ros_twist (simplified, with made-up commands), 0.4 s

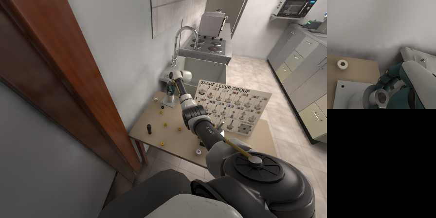R 662 -433 103, 3 1 -100, 100 9 3, 26, tips 15 26 124, 24 66 125, 6 68 125, -10 40 63, -21 39 57. Base. Head -29 46. Camera 85 -43 672, 58 -33 -75, -48 -88 2

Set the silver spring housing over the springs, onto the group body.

twist: {linear: {x: 0.001, y: 0.001, z: 0.020}, angular: {x: 0.00, y: 0.00, z: 0.00}}
gripper: {position: 0.011}
thumb: {thumb_x: -0.001, thumb_y: 0.003, thumb_z: -0.001}
index: {index_x: 0.000, index_y: -0.003, index_z: -0.001}
middle: {middle_x: 0.000, middle_y: -0.007, middle_z: -0.003}
ring: {ring_x: 0.000, ring_y: 0.002, ring_z: -0.009}
little: {little_x: -0.001, little_y: 0.001, little_z: -0.006}
cmd_vel: {linear: {x: 0.000, y: 0.000}, angular: {z: 0.000}}
head: {pan: 0.00, tilt: 0.00}
